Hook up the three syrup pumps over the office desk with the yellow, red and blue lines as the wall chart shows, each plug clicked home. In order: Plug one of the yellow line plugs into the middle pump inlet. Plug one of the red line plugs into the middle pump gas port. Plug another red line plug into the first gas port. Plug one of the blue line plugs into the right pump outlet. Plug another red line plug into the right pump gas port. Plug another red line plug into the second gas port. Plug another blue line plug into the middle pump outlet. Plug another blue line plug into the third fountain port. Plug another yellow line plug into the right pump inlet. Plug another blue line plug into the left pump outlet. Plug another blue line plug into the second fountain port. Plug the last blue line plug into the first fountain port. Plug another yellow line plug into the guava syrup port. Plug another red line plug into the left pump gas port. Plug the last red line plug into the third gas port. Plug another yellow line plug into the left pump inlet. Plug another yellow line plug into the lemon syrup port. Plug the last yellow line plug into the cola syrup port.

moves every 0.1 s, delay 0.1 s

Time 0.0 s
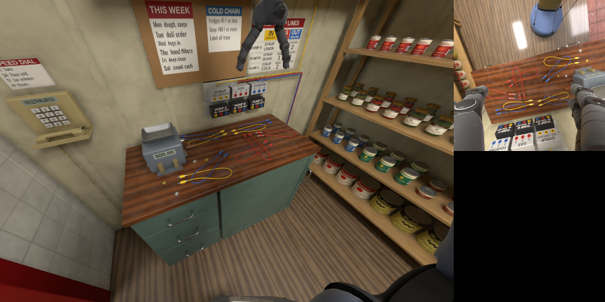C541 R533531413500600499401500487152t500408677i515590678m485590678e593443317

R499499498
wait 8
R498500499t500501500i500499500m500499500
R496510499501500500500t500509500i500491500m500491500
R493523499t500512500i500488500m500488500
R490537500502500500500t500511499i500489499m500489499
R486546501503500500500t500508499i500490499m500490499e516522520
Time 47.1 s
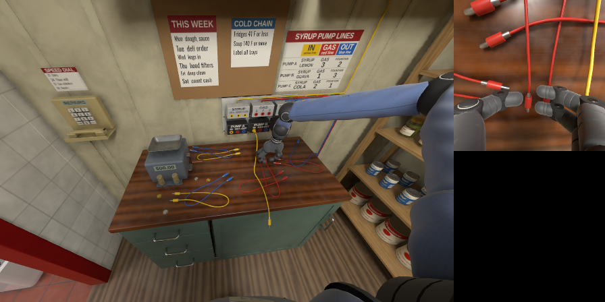C541 R561669421492599513400493493020t500478658i515521660m485521660e643536347

R498502502
R498502503501500500500
R499502503
R499502503
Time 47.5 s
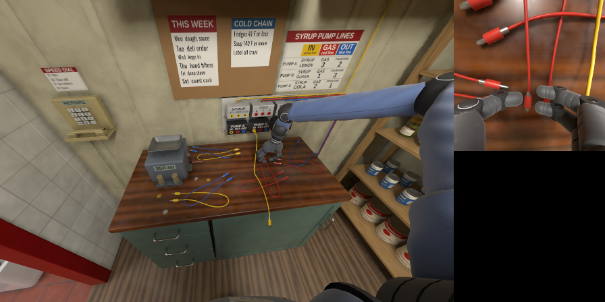C541 R561670423492599514400493493020t500478658i515521660m485521660e642537348

R499503503
R499503502500501500500
R499503502
R499502502
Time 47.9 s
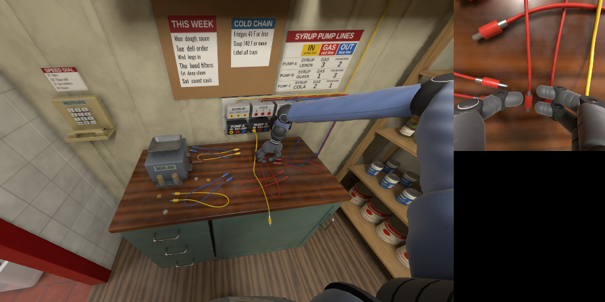C541 R561672424492599514400493494020t500478658i515521660m485521660e641538348

R500502502
R502501501
R504500500
R505500499
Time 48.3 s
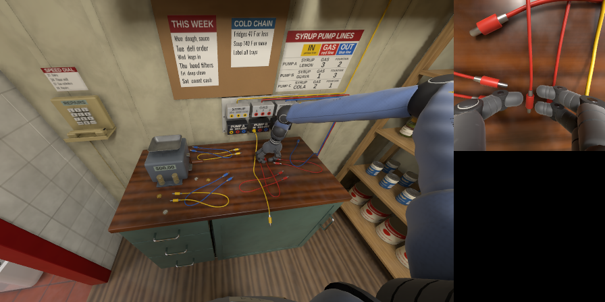C541 R562674425492599514400493494020t500478658i515521660m485521660e641539349

R505500499
R505500499500502500500
R504500499500505500500
R502500499
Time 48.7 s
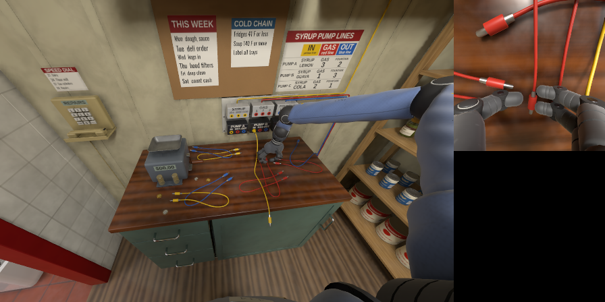C541 R564674425493599514400493498020t500478658i515521660m485521660e642540348

R499501499500502500500
R498502499
R498502499
R499498499
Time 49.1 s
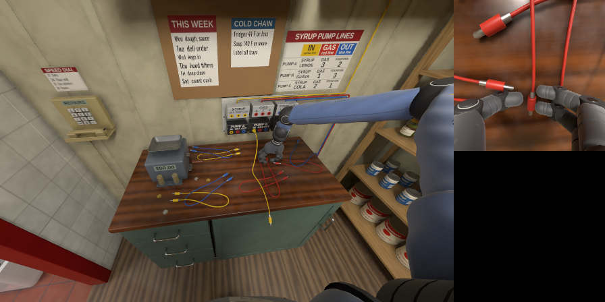C541 R564675426493599514400493499020t500478658i515521659m485521660e642541348

hold
hold
hold
hold
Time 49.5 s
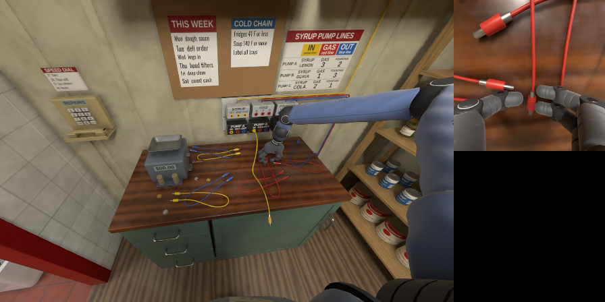C541 R564675426493599514400493499020t500478658i515521660m485521660e642540348

hold
hold
hold
Rt500504500i500495500m500496500
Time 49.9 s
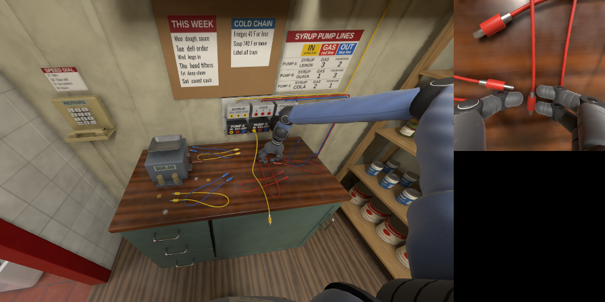C541 R564675426493599514400493499020t500478658i515521660m485521660e642540348

hold
Rt500504500m500496500
Rt500503500i500495500m500496500
Rt500503500i500495500m500496500
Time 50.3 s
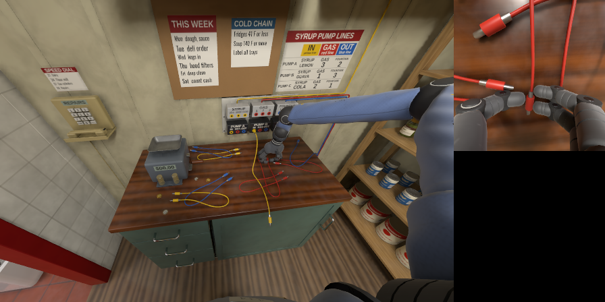C541 R564675426493599514400493499012t500482658i515516660m485517660e642540348

Rt500503500m500496500
R499499498t500500499i500499500m500499500
Rt500508496i500494497m500494497
Rt500515491i500488494m500488494
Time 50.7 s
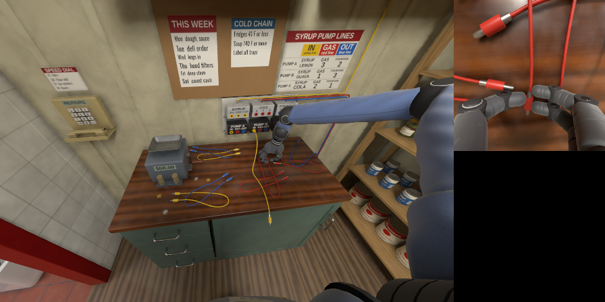C541 R564675425493599514400493499008t500483659i515513660m485514660e642540348

Rt500518489i500485492m500485492
Rt500517489i500485492
Rt500517489m500485492
R499495498t500518489m500484492
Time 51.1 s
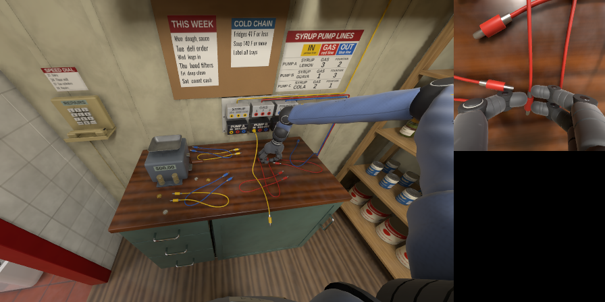C541 R564675425493599514400493499005t500485658i515512659m485514660e642540348

R500483497i500485492
R500469495m500484491
R500455492501499500500e509481489
R500445490500498500500e510477487
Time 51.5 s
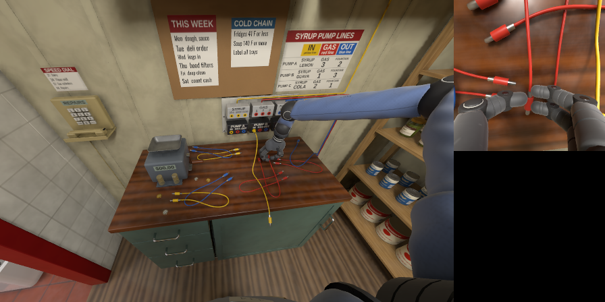C541 R564663423492599515400493499005t500485658i515512660m485514660e646535344

R500442488e508474487
R498442486499498499500
R498442484499498499500
R497443482499498500500
